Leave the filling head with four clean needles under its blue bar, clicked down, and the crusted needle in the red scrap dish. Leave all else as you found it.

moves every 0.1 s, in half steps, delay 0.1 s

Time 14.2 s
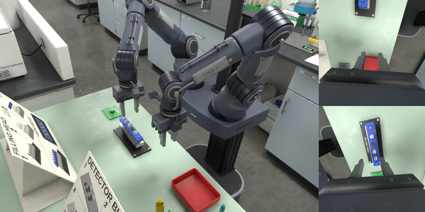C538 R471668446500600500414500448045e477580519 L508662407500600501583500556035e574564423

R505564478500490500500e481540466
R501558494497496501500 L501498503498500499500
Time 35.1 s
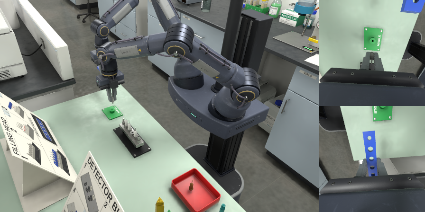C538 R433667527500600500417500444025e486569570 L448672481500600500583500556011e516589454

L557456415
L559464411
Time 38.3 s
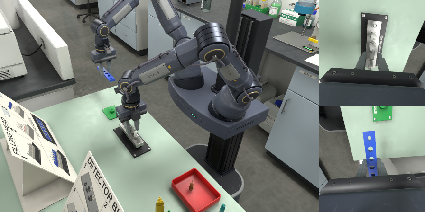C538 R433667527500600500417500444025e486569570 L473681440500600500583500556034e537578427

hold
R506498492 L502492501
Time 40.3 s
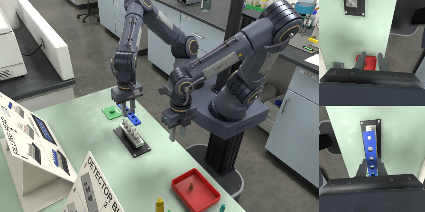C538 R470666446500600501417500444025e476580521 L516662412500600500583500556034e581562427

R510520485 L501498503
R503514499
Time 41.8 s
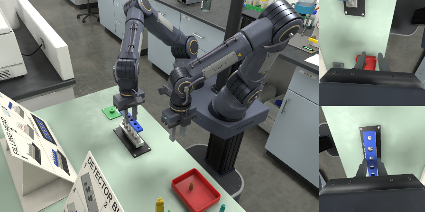C538 R471670443500600500417500444025e476583515 L516662413500600500583500556034e581562427

R501536503
R503536504
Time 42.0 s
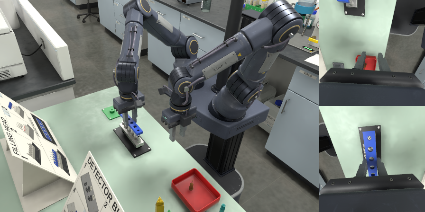C538 R471674443500600500417500444025e476584515 L516662413500600500583500556034e581562427

R503532504 L501498503
R501528503
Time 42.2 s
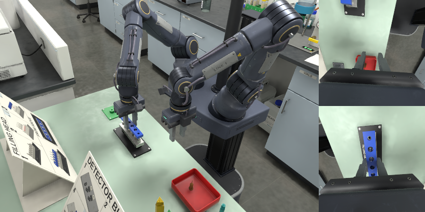C538 R471679443500600500417500444025e475586513 L516662413500600500583500556034e581562427

R501526503
R502524501
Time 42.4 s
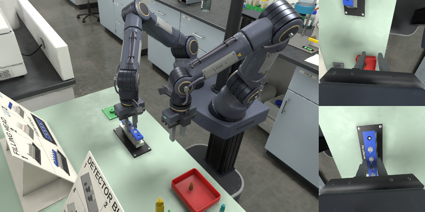C538 R471682443500600500417500444025e474587512 L516662413500600500583500556034e581562427

R502520501
R501526503
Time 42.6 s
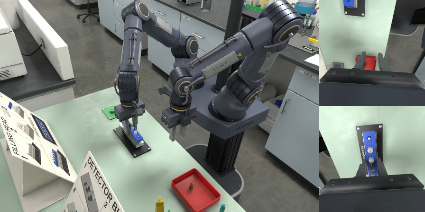C538 R471682443500600500417500444025e474587512 L516661413500600500583500556034e581562427

R501528503
hold
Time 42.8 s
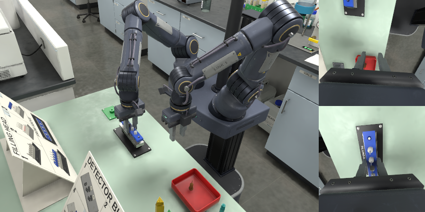C538 R471682443500600500417500444025e474587512 L516662413500600500583500556034e581562426

hold
R502518501
R501508503
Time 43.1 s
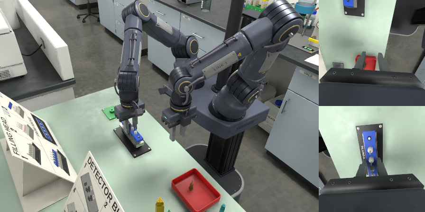C538 R471682443500600500417500444025e474587512 L516662413500600500583500556034e581562426

R501500503e495504504
R501494503e495502504
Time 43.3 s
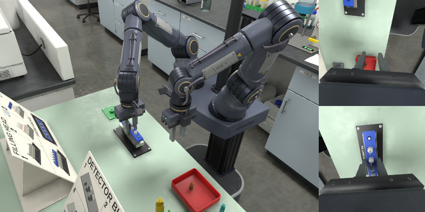C538 R471682443500600500417500444025e474587512 L516662413500600500583500556034e581562426

hold
R501492503
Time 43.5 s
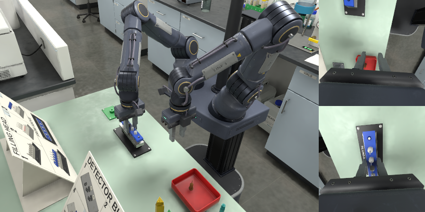C538 R471682443500600500417500444025e474587513 L516662412500600500583500556034e581562427

hold
hold
R501492503500500500525
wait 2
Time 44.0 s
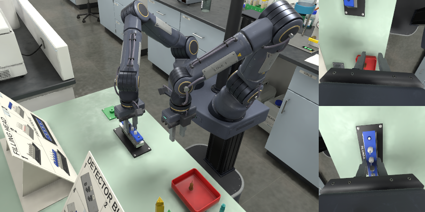C538 R471682443500600500417500444025e474587513 L516662412500600500583500556034e581562427

hold
hold
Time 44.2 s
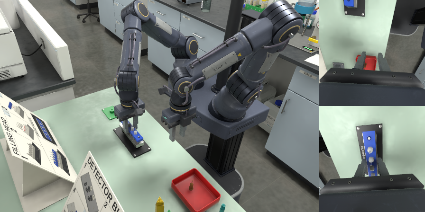C538 R471681443500600500417500444045e474587513 L516662413500600500583500556034e581562427

R502502501
R502494501
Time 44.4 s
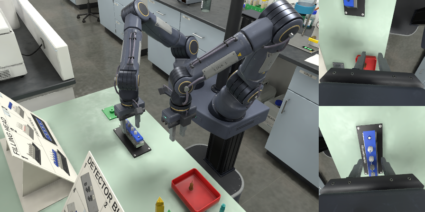C538 R471681443500600500417500444050e474587513 L516662413500600500583500556034e581562427

R501480503
R501456503
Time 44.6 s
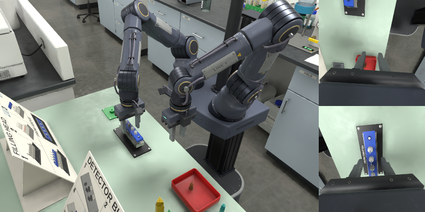C538 R471680443500600500417500444050e474586513 L516662413500600500583500556034e581562427

R502434501
R509420509
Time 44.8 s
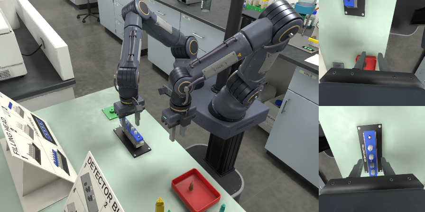C538 R471677443500600500417500444050e475585514 L516662413500600500583500556034e581562427

R520420526
R534436544
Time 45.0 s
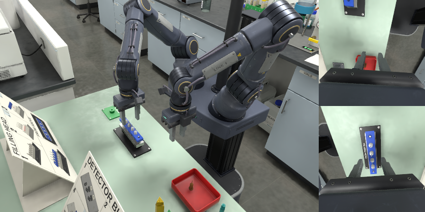C538 R472666444500600500417500444050e478579519 L516662413500600500583500556034e581562427

R545458561
R547476567
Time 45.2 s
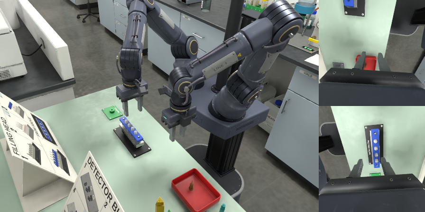C538 R477659450500600500417500444050e481574526 L516662413500600500583500556034e581562427

R543488558
R535494542
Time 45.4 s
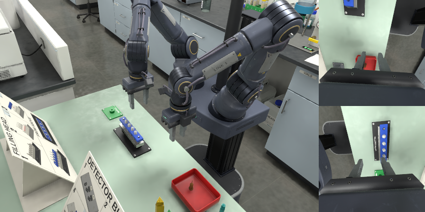C538 R481658455499600500417499444050e482572529 L516662413500600500583500556034e581562427

R522496527
R512496517
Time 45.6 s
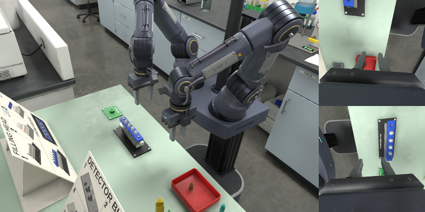C538 R484657460499600500417499444050e484569533 L516662413500600500583500556034e581562427

hold
hold
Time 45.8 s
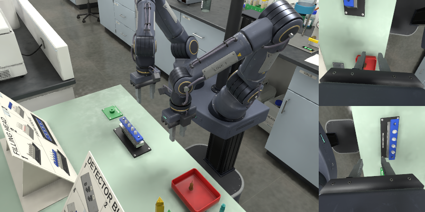C538 R486657461500600500417500444050e485569534 L516662413500600500583500556034e581562427

hold
hold
